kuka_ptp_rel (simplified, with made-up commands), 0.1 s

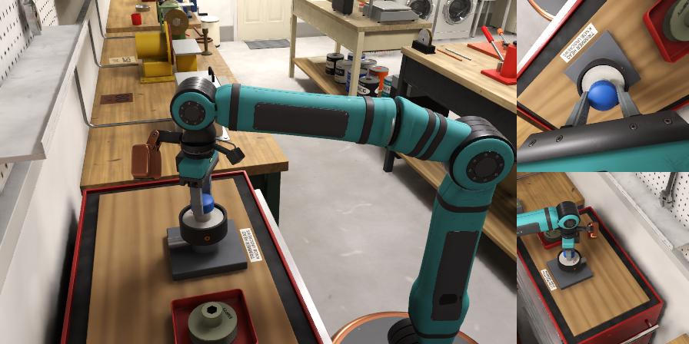R joints 36 -4 88 0 95 12, 504 -323 147, 0 0 -100, 74 67 0, 47. Camera 865 381 687, -50 -70 -51, -81 58 1

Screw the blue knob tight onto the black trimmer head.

PTP_REL {A1 0.02, A2 0.00, A3 0.00, A4 0.04, A5 0.00, A6 11.92}
GRIP(37.2)
